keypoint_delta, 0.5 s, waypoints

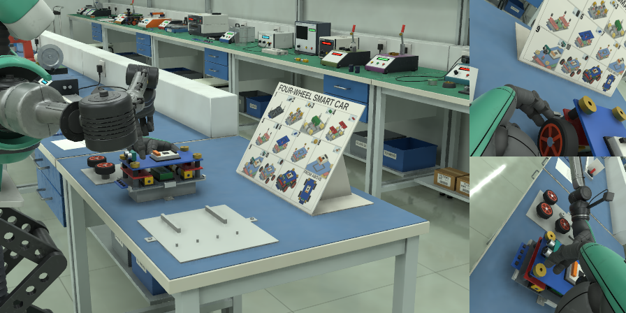R -245 421 1581, 9 100 3, -37 1 93, 83, tips 15 -2 124, 24 96 125, 6 96 125, -10 40 66, -21 39 60. L -190 525 1820, 39 32 -86, -87 -17 -46, 60, tips 15 -7 124, 23 -82 126, 5 -81 126, -10 -42 57, -22 -41 52. Base. Camera 583, 0 27 96, 100 1 0

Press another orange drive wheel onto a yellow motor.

R396510662524495501545493517t500500500i500500500m500500500r500500500l501500499 L492405572456614561468603570t500501500i500495500m501494500r500502507l501502508 B500500500
